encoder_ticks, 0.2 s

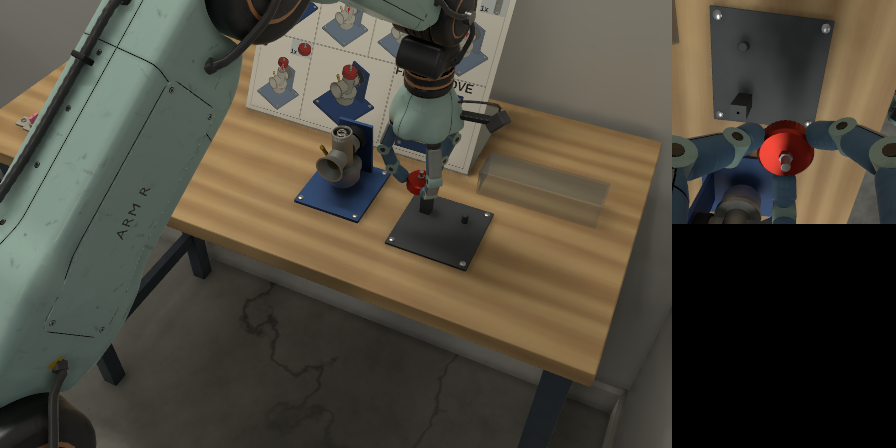R joints -5 38 80 -1 53 -165, 573 54 931, 1 0 -100, -99 16 -1, 33, tips 0 -23 146, 22 13 146, -22 13 146. Torso joints 278. Base. Camera -19 -341 1556, 51 48 -71, 66 -75 -3
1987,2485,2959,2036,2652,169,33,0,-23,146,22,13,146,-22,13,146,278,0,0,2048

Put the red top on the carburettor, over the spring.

1940,2479,2921,2028,2704,146,19,0,-8,140,3,2,137,-4,2,137,278,0,0,2048
